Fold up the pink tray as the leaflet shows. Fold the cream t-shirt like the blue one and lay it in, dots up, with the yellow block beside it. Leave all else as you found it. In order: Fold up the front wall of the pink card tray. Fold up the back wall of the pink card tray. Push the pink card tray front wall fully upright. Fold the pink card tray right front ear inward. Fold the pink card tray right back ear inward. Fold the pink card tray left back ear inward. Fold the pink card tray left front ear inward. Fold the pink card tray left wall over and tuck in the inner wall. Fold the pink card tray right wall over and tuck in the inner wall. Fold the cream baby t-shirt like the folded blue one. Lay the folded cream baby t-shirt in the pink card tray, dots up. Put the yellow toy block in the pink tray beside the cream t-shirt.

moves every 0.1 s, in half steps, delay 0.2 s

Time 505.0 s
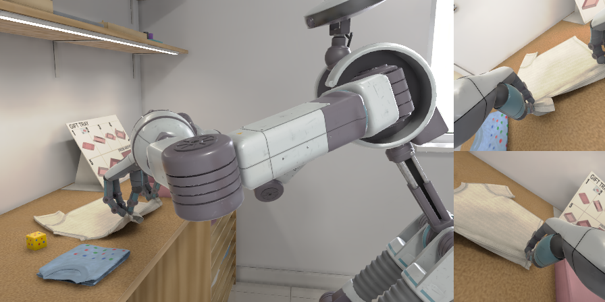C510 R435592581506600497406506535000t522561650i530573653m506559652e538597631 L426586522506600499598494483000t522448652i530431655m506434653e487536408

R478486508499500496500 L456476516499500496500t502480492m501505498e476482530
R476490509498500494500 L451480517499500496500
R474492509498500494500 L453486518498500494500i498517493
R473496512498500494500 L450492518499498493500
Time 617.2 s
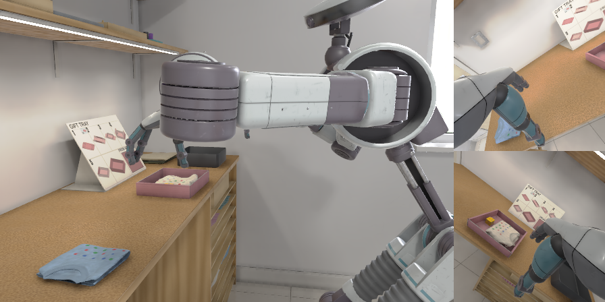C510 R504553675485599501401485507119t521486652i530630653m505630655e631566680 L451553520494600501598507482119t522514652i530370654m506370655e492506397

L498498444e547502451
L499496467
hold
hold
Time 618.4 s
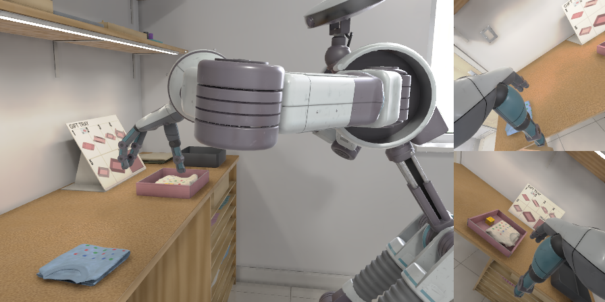C510 R504553675485599501401485507119t521486652i530630653m505630655e631566680 L450552507492600501598508483119t522514652i530370654m506370655e501507387

hold
hold
hold
hold
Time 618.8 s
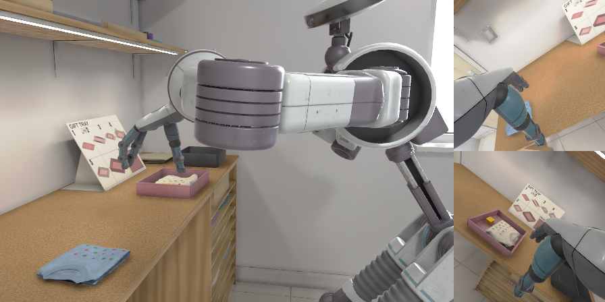C510 R504553675485599501401485507119t521486652i530630653m505630655e631566680 L450552507492600501598508483119t522514652i530370654m506370655e501507387

hold
hold
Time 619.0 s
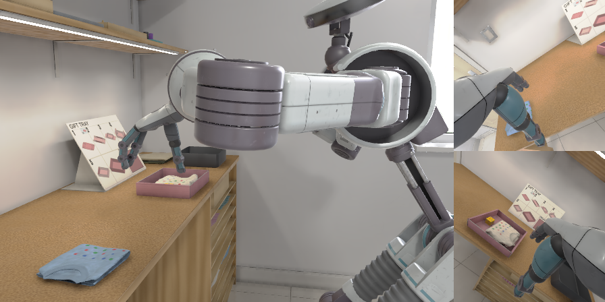C510 R504553675485599501401485507119t521486652i530630653m505630655e631566680 L450552507492600501598508483119t522514652i530370654m506370655e501507387

hold
hold
hold
hold
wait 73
done
